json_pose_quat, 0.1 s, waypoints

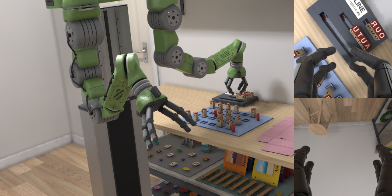R 567 -239 1083, 71 0 -71, 0 100 0, 126, tips 18 -74 147, 18 74 147, -18 74 147, -18 -74 147. L 30 702 891, -23 17 -96, 56 83 2, 28, tips 18 22 147, 18 -22 147, -18 -22 147, -18 22 147. Base. Camera 1406 -957 1518, -76 58 -28, 63 77 -10
{"right": {"position": [0.567, -0.239, 1.083], "rotation": [0.382, 0.000, 0.924, -0.002], "gripper": 0.126, "thumb": [0.018, -0.074, 0.147], "index": [0.018, 0.074, 0.147], "middle": [-0.018, 0.074, 0.147], "ring": [-0.018, -0.074, 0.147]}, "left": {"position": [0.030, 0.702, 0.891], "rotation": [0.135, -0.291, -0.946, -0.050], "gripper": 0.028, "thumb": [0.018, 0.022, 0.147], "index": [0.018, -0.022, 0.147], "middle": [-0.018, -0.022, 0.147], "ring": [-0.018, 0.022, 0.147]}, "base": [0.000, 0.000, 0.000]}

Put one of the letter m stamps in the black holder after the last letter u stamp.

{"right": {"position": [0.566, -0.239, 1.083], "rotation": [0.377, 0.000, 0.926, 0.000]}, "left": {"position": [0.047, 0.685, 0.890], "rotation": [0.129, -0.374, -0.916, -0.058], "gripper": 0.029, "middle": [-0.018, -0.022, 0.146]}, "base": [0.000, 0.000, -0.001]}
